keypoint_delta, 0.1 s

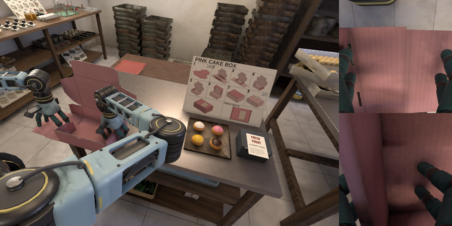R -202 580 485, -2 100 1, -96 -2 28, 55, tips 19 -36 131, 19 36 131, -19 36 131, -19 -35 131. L -476 570 520, -3 99 -10, -96 0 29, 112, tips 19 66 131, 19 -63 132, -19 -66 131, -19 66 131. Base. Camera 1447, 5 66 75, 100 -8 0

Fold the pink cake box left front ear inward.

R499506501507499496499501498t500500500i500502501m500503501r500501500 L533502491495497487495497487t500500500i500497499m500500500r500500499 B500500500
